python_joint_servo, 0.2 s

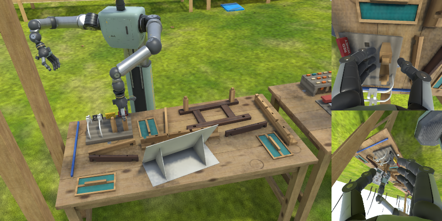R joints 135 96 -120 113 -77 25 -65, 448 -399 380, 28 50 -82, -96 7 -29, 49, tips 0 -34 145, 23 33 146, 0 33 146, -23 33 146. L joints 89 22 -111 75 -69 5 -11, 594 156 151, -1 0 -100, 91 42 0, 50, tips 0 34 145, 23 -33 146, 0 -33 147, -23 -33 147. Torso joints 826. Base. Camera 1938 865 1251, -77 -24 -59, -26 96 -6
right.servo_j([2.363, 1.668, -2.097, 1.980, -1.345, 0.430, -1.133])
right.gripper.move(0.049)
right.move_thumb(0.000, -0.034, 0.145)
right.move_index(0.023, 0.033, 0.146)
right.move_middle(0.000, 0.033, 0.146)
right.move_ring(-0.023, 0.033, 0.146)
left.servo_j([1.552, 0.390, -1.946, 1.312, -1.200, 0.079, -0.199])
left.gripper.move(0.050)
left.move_thumb(0.000, 0.034, 0.145)
left.move_index(0.023, -0.033, 0.146)
left.move_middle(0.000, -0.033, 0.147)
left.move_ring(-0.023, -0.033, 0.147)
torso.move(0.826)
base.move(0.000, 0.000, 0.000)

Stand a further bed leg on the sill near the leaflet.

right.gripper.move(0.050)
right.move_thumb(0.000, -0.035, 0.145)
left.servo_j([1.516, 0.378, -1.957, 1.282, -1.169, 0.063, -0.212])
left.gripper.move(0.042)
left.move_thumb(0.000, 0.029, 0.145)
left.move_index(0.023, -0.028, 0.146)
left.move_middle(0.000, -0.027, 0.147)
left.move_ring(-0.023, -0.028, 0.147)
